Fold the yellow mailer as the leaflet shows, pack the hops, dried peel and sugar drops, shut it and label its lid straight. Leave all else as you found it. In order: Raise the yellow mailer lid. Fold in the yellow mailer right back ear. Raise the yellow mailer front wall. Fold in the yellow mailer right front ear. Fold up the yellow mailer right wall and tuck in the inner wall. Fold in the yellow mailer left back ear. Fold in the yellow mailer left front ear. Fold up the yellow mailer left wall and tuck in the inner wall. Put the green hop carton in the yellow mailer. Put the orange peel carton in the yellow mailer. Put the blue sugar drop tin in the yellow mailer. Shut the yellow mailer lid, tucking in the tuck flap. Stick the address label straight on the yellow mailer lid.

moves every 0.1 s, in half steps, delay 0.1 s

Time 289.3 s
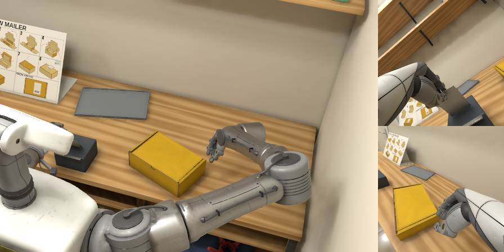C541 R537788540463592493494505600016t516535634i524567635m507567635r489568631e570702440 L409783552520571568480571432000t517457633i524445635m507444635r489449631e307753496

L499490498500500500500t500493498
Lt500493498
Lt499493498
Lt499493498
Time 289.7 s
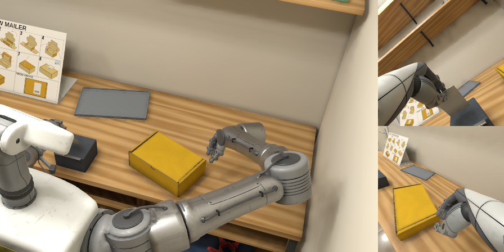C541 R537788541463592493494505600016t516535634i524567635m507567635r489568631e570702440 L409781551520571568480571432000t517457633i524445635m506445635r489449631e307750497

Lt499493498
L522498496500502500500t499493498
L562498495502506499500t499493498
L591500497502508499500t499493498e573550538
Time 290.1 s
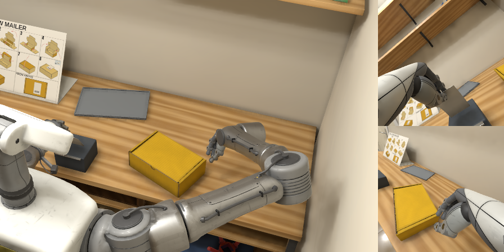C541 R536788540463593493494505600016t516535634i524567635m507567635r489568631e570702440 L412781551520571568479571432000t517457634i524445635m506445635r489449631e308752498

L600500497502510499500t499493498e583546540
L602500496502510499500t499493498m500503499e587540538
L600500492502510499500t499493498e587536534
L599498493502510499500t499493498e588532531
